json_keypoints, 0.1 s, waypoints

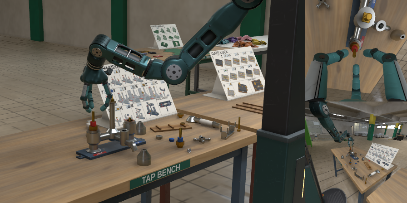R 514 288 1044, 0 0 -100, -96 29 0, 42, tips 0 -30 152, 25 15 152, -26 15 152. Base. Camera -799 1283 1465, 69 -68 -24, -70 -71 1
{"arm": {"points": [514.0, 288.1, 1163.7, 544.3, 279.2, 1043.8, 484.5, 297.2, 1043.6], "thumb": [0.0, -30.0, 152.2], "index": [25.2, 14.5, 152.0], "middle": [-25.5, 14.7, 151.8]}, "base": [0.0, 0.0, 0.000]}

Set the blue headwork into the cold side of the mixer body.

{"arm": {"points": [473.2, 245.1, 1193.7, 501.4, 234.2, 1073.4, 443.5, 256.5, 1073.9], "thumb": [0.0, -30.1, 152.2], "index": [25.0, 14.0, 152.0], "middle": [-25.6, 14.6, 151.8]}, "base": [0.1, 0.0, 0.000]}
